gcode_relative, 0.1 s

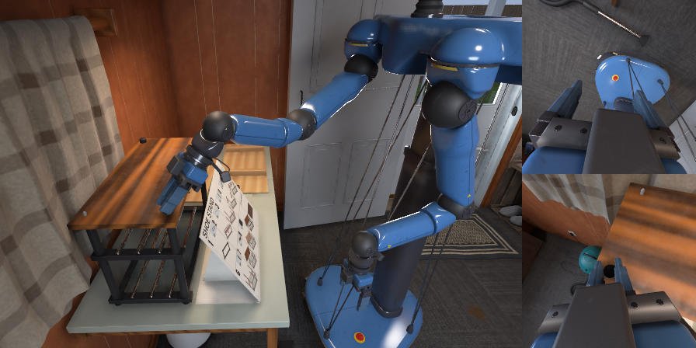R 766 203 1137, 64 23 -73, 34 -94 1, 23. L 232 231 713, 0 0 -100, 10 -100 0, 94. Base. Camera 651 804 1549, -17 -85 -50, -98 19 -1

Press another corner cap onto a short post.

T1 G91 G1 X-0.2 Y-0.8 Z-2.6 A0.0 B0.0 C0.0 S0.0
